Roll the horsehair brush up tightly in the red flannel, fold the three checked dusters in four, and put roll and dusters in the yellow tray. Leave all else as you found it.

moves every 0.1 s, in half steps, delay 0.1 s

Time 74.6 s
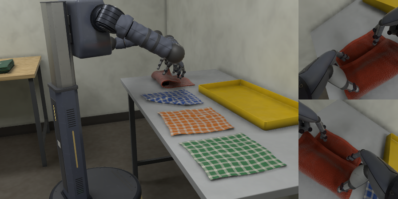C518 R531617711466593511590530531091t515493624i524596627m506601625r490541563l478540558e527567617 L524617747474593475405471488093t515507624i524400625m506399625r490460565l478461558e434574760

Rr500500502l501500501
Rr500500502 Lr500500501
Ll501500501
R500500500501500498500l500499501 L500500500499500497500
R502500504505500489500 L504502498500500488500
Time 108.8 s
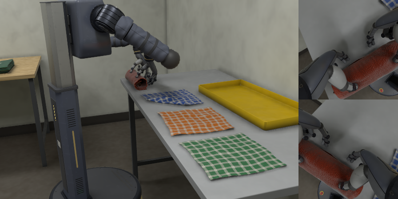C518 R489622709440580505576556533078t516499624i524592626m506592625r490541563l479539559e522574620 L480622739452580463418445486076t515500624i524409625m506409626r490460566l479461559e404572772

R525502506t499501500i500499500r500500502l500500501 L525500506t499494501
R520500505t498503500r500500502 L522500506500500500500
R516496505501500503500t498504500 L517498506501500503500t500493501
R511484505500500504500t498504500 L511486502500500504500t500493500
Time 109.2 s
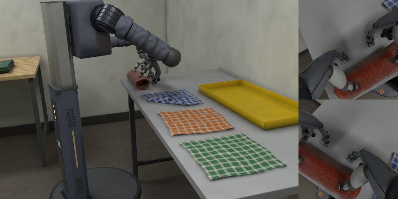C518 R494621710439579505576557533076t515500624i524591626m506591625r490540566l479539560e523572620 L484621741452579463419444486074t515498624i524409625m506409626r490460566l479461559e409572771

R504472500t498504500 L504472500t499494500
R498462499502500492500t499502500 L498462499502500492500
R496456500504500482500t501501500 L496456500505500480500t500502500
R496444500509500470500t501500500 L496444500509500470500t501504500e457476520
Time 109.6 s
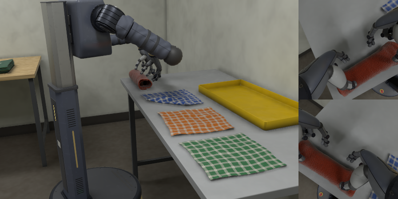C518 R495614710443582506578552534073t514503624i524591626m506591625r490540566l479539560e525570621 L485614741456583464415449485069t514493625i524409625m506409626r490460566l479461559e407570773

R502436504511500462500 L501436506510500464500
R533442515511498462500 L526442526510498464500
R564456530510496469500e519460514 L555458548508496468500t500501500
R593478540509496475500e517462510 L580478565510496473500
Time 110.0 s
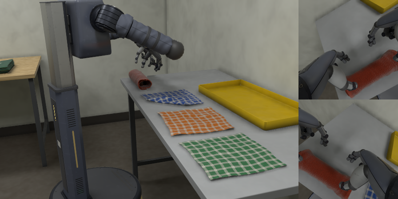C518 R502602713467593513589526538073t515503624i524591626m506591625r490540566l479539560e528562624 L491602747480594471405474481073t515497625i524409625m506409626r490460566l479461559e401565776

R607494547508496479500 L590494574508496479500
R609500548506496483500 L592500575506496483500
R606498546506496483500 L589500573504496482500
R598498544506496483500e504482512 L582500569506496483500
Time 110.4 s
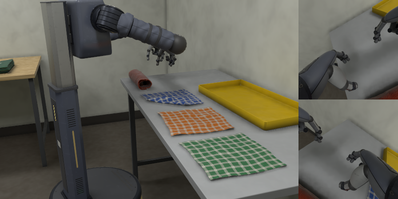C518 R526601724480597516590512542073t515503624i524591626m506591625r490540566l479539560e530558626 L512601763495597475403489477073t515497625i524409625m506409626r490460566l479461559e412566775

R586500539507496485500e502484515 L574500562507496485500
R573500533506496487500e501490514 L565500551506496487500
R563502527505498489500e499494513 L553502544505496489500
R548500520504498490500e499494513 L540502534504498490500
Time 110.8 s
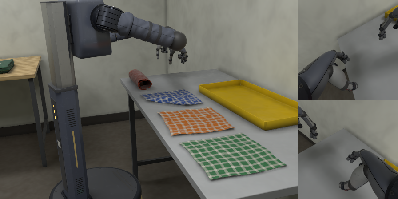C518 R545601732490598519589500545073t515503624i524591626m506591625r490540566l479539560e530555630 L528601776505598479403500474073t515497625i524409625m506409626r490460566l479461559e422566772

R533500515504498493500 L530500523502498492500
R516500508 L514500511
L503500502
hold
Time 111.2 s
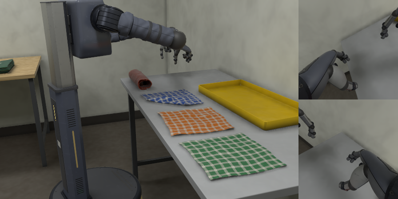C518 R548601734492598521589498545073t515503624i524591626m506591625r490540566l479539560e530554631 L531601778508598479404502474073t515497625i524409625m506409626r490460566l479461559e425565771

hold
hold
B500500505
B500500513
B500500524
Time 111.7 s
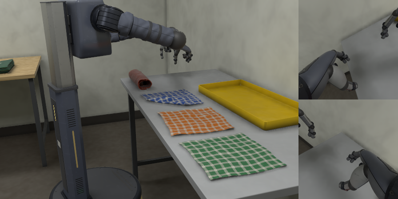C518 R547601735492597521589498546073t515503624i524591626m506591625r490540566l479539560e530554633 L530601779508598480404502473073t515497625i524409625m506409626r490460566l479461559e423565772

R498500503 L496500502 B500500533
B499500542
L498500503 B499500550
R497498500 B499500557
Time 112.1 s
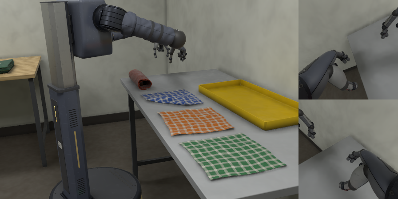C518 R537602749489597520583498555073t515503624i524591626m506591625r490540566l479539560e531554647 L514601791510598481407502463073t515497625i524409625m506409626r490460566l479461559e407565772

L497498500 B500500563
B500500569
R499500501 B499500574
B499500577
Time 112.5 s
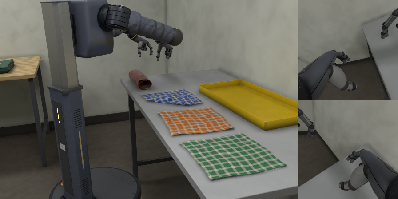C518 R514601772486597517571498571073t515503624i524591626m506591625r490540566l479539560e528554672 L483601809514598483417502445073t515497625i524409625m506409626r490460566l479461559e381565768

B499500579
B499500580
R500500500 L500500500 B499500580
B499500578
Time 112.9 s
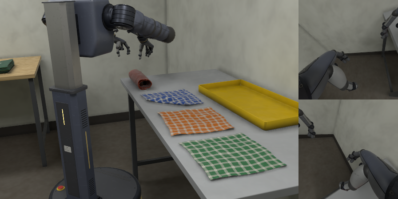C518 R476601795482598512549498587073t515503624i524591626m506591625r490540566l479539560e518554699 L436601822518598487435502424073t515497625i524409625m506409626r490460566l479461559e352565757

B499500576
B499500572
B500500568
B500500562
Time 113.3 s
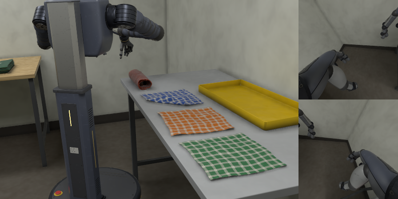C518 R441601805480598508528498596073t515503624i524591626m506591625r490540566l479539560e504554722 L396601823521598492453502412073t515497625i524409625m506409626r490460566l479461559e329565741

R502500500 B499500555
L502500500 B499500547
R504498498 L504498498 B500500539
B500500530
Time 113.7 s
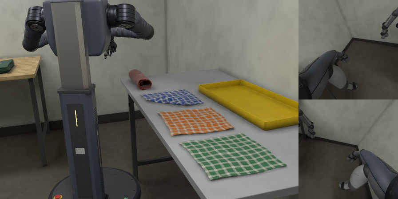C518 R419601807479598505515498599073t515503624i524591626m506591625r490540566l479539560e491554734 L372601819522597495466502406073t515497625i524409625m506409626r490460566l479461559e316565727

L504500502 B500500521
B500500512
R504500500 L504500500 B498500504
B491500500
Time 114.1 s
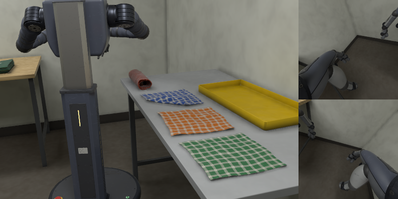C518 R410601808478598504509498600073t515503624i524591626m506591625r490540566l479539560e488554737 L363601817522598496471502404073t515497625i524409625m506409626r490460566l479461559e313565723

L502498498 B481500499
B471500499
B461500500
B453500500
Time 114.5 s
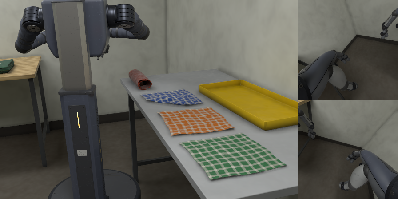C518 R411602798478598504510498600073t515503624i524591626m506591625r490540566l479539560e488554725 L364602807522598495470502404073t515497625i524409625m506409626r490460566l479461559e313565711

B446500501
B441500501
B437500500
B434500500
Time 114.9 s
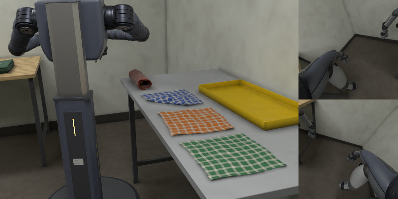C518 R410602774478598504509498600073t515503624i524591626m506591625r490540566l479539560e487554700 L363602783522598496471502404073t515497625i524409625m506409626r490460566l479461559e312565686

B433500500
B434500500
B437500500
B441500500
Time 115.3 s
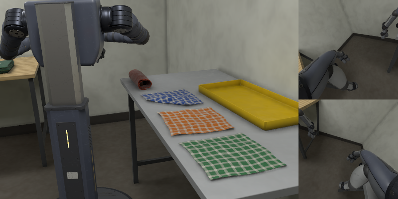C518 R410601741478598504510498600073t515503624i524591626m506591625r490540566l479539560e487554671 L363601750522598496471503404073t515497625i524409625m506409626r490460566l479461559e312565657

B447500500
B454500500
B462500500
B471500500
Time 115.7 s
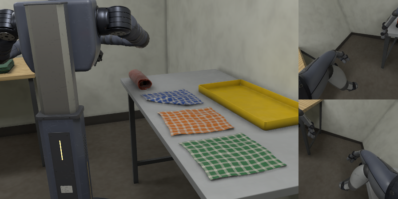C518 R409601720478597504510498600073t515503624i524591626m506591625r490540566l479539560e487554650 L362601729522598496471503404073t515497625i524409625m506409626r490460566l479461559e312565636

B481500500
B491500500
B498500496
B501500489
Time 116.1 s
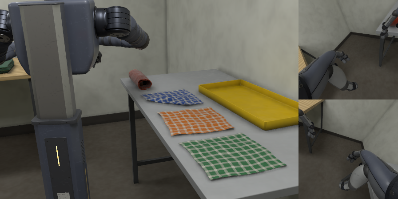C518 R409601714478597504510498600073t515503624i524591626m506591625r490540566l479539560e487554645 L362601723522598496471503404073t515497625i524409625m506409626r490460566l479461559e312565631

B501500479
R504498498 B500500470
L504496498 B500500462
R504498498500502500500 L504498500 B500500454
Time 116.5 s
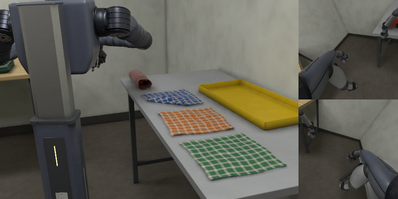C518 R423601714479598506518498598073t515503624i524591626m506591625r490540566l479539560e494554638 L377601728521598494463502407073t515497625i524409625m506409626r490460566l479461559e319565639

B500500447
B500500441
R502500500 L502498500 B500500435
L503498497 B500500430
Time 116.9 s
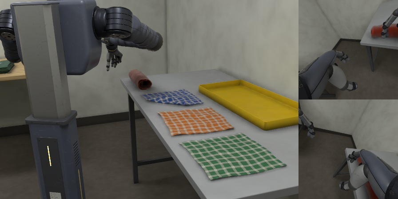C518 R448601711480598509534498594073t515503624i524591626m506591625r490540566l479539560e508554622 L404602731520598491449502414073t515497625i524409625m506409626r490460566l479461559e336565654

B500500426
B500500423
B500500421
B500500419
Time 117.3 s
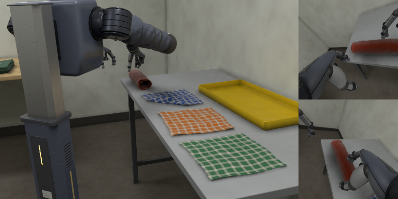C518 R483601698483598513554498584073t515503624i524591626m506591625r490540566l479539560e521554597 L445601727517598486431502428073t515497625i524409625m506409626r490460566l479461559e361565668

B500500419
B500500420
B500500422
B500500425
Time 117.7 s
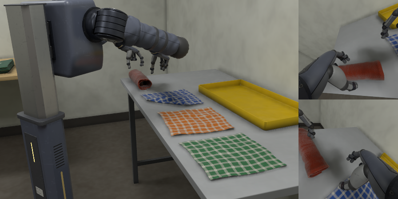C518 R516601675486598517573498568073t515503624i524591626m506591625r490540566l479539560e528554568 L486601713513598483415502447073t515497625i524409625m506409626r490460566l479461559e390565677

B500500429
B500500434
B500500439
B500500446
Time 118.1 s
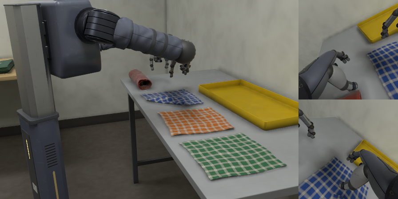C518 R539601650490598520586498551073t515503624i524591626m506591625r490540566l479539560e529554544 L518601693509598480406502466073t515497625i524409625m506409626r490460566l479461559e416565678

B500500453
B500500461
R499500502 L498500503 B500500469
R498500504 B500500477
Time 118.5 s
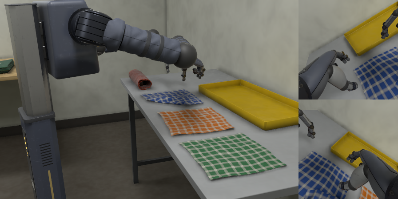C518 R551601631493598521592498539073t515503624i524591626m506591625r490540566l479539560e527554529 L537601677507598479402502480073t515497625i524409625m506409626r490460566l479461559e432565676

B500500486
R496500503 L496498503
hold
L497500501
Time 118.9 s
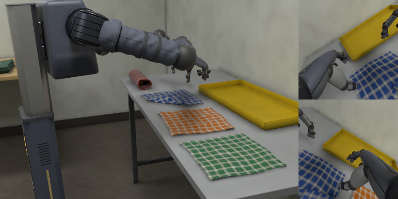C518 R554601627494598521593498536073t515503624i524591626m506591625r490540566l479539560e526554526 L541601673506598479401502483073t515497625i524409625m506409626r490460566l479461559e434565676

hold
hold
R501504498t500501500i500501500m500499500 L501504498i500501500m500501500
R500522500t500506500i500496500m500495500 L500522500t500496500i500505500m500505500
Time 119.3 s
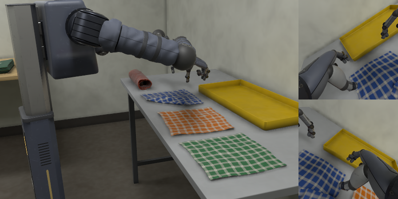C518 R553602627494598521593498536073t515503624i524591626m506591625r490540566l479539560e526555527 L540601673506598479402502483073t515497625i524409625m506409626r490460566l479461559e434565676

R498544499 L500544500
R499558497m500495500 L503558499t500496500i500505500m500505500
R501562498i500496500 L503562499t500499500i500501500m500501500
R501552498t500504500i500499500 L501554498t500493500i500504500m500503499r500500499l500500499
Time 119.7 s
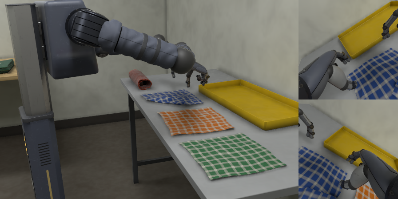C518 R553613627494598521593498536062t515509624i523587626m506585625r490540566l479539560e523560527 L541613673506598479402502483064t515493625i524415625m506415626r490460566l479461559e434569673

R498540499t501511500i500496500m500495500r500500498l500500498 L500540500t500498500i500501500m500501500r500499500l501500500
R500522500t500499500i500499500m500499500r499500500l501500500 L500522500t500494500i500504500m500504499r500500499
Rt500497500 L500506500500502500500t500501500i500499500m500499500r500500501l500500501
R501498498m500502500l500500501 L500498500m500499500
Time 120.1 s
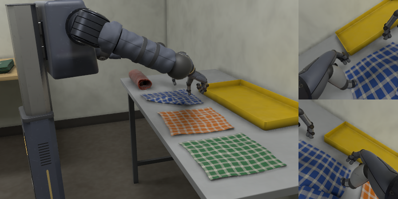C518 R553619627494598521593498536055t515513624i523584626m506583625r490540565l479539559e522563527 L541619673506598479401502483056t515489625i524417625m506417625r490460566l479461559e435571672

Rr500500501
Rt500499500
hold
R500508500t500505500i500496500m500495500e501498503 L498510504t500495500i500505500m500505500
